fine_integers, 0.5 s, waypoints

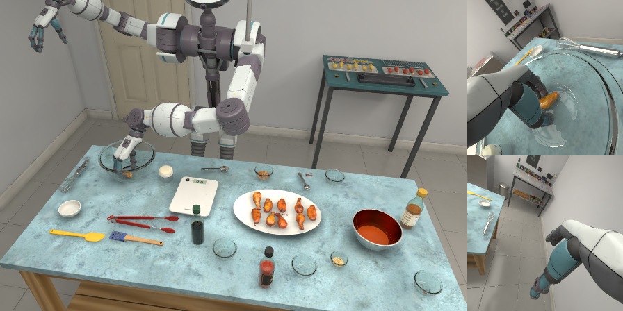R 192 -740 449, 1 0 -100, 94 -34 1, 119, tips 21 -14 152, 30 130 154, 6 130 155. L 524 -251 33, -1 0 -100, -96 27 1, 48, tips 21 -24 153, 30 -92 154, 6 -93 154. Base. Camera 1605 469 1060, -78 -16 -61, -22 97 3
19169,-73988,44860,25646,18069,133,11900,2134,-1368,15188,2993,12964,15359,577,13029,15450,52361,-25067,3259,18943,-24997,-44,4772,2144,-2400,15276,2970,-9157,15434,605,-9268,15421,0,0,0

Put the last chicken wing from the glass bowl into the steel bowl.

19195,-73990,44852,25647,18070,129,11900,2125,-1353,15192,2996,12954,15362,572,13023,15453,52468,-25160,2459,18927,-24994,-39,5202,2139,-2226,15324,2950,-9445,15467,601,-9438,15398,17,-5,3
